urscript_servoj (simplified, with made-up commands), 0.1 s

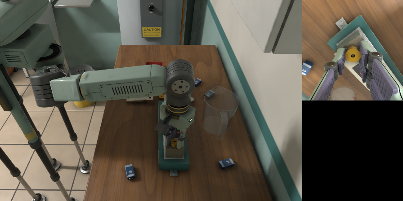R joints 65 117 -92 66 -64 99 126, 750 -294 116, 0 0 -100, -84 55 -1, 23. Torso joints 610. Base. Camera 730 -742 702, -9 73 -68, 99 10 -2
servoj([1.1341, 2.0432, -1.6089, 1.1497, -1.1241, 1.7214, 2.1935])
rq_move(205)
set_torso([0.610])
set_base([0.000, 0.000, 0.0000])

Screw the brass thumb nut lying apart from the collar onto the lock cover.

servoj([1.1310, 2.0742, -1.6602, 1.1469, -1.0777, 1.6981, 2.6155])
rq_move(213)
set_base([0.000, 0.000, 0.0001])
